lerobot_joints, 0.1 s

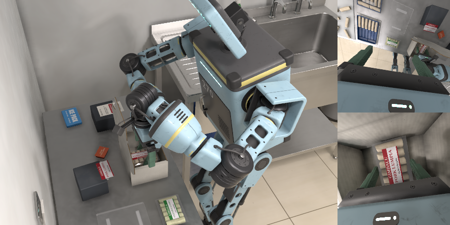R joints 78 23 -101 117 -143 88 -76, 381 -58 47, 41 -2 -91, -7 -100 -1, 84. L joints 111 40 -70 93 99 -115 56, 465 233 404, 0 0 -100, 0 -100 0, 110. Torso joints 499. Base. Camera 731 1056 1329, -29 -69 -67, -92 39 0
{"right_j1.pos": 78.5, "right_j2.pos": 23.4, "right_j3.pos": -101.0, "right_j4.pos": 117.0, "right_j5.pos": -142.8, "right_j6.pos": 87.6, "right_j7.pos": -76.4, "right_grip.pos": 76, "left_j1.pos": 111.3, "left_j2.pos": 40.3, "left_j3.pos": -70.1, "left_j4.pos": 93.1, "left_j5.pos": 99.3, "left_j6.pos": -115.2, "left_j7.pos": 56.1, "left_grip.pos": 100, "t1.pos": 499.4, "forward.pos": 0.0, "left.pos": 0.0, "turn_left.pos": 0.0}

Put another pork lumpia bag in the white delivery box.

{"right_j1.pos": 78.2, "right_j2.pos": 23.3, "right_j3.pos": -101.2, "right_j4.pos": 116.6, "right_j5.pos": -143.1, "right_j6.pos": 87.2, "right_j7.pos": -76.4, "right_grip.pos": 89, "left_j1.pos": 111.3, "left_j2.pos": 40.3, "left_j3.pos": -70.1, "left_j4.pos": 93.1, "left_j5.pos": 99.3, "left_j6.pos": -115.2, "left_j7.pos": 56.1, "left_grip.pos": 100, "t1.pos": 499.5, "forward.pos": 0.1, "left.pos": 0.0, "turn_left.pos": 0.0}
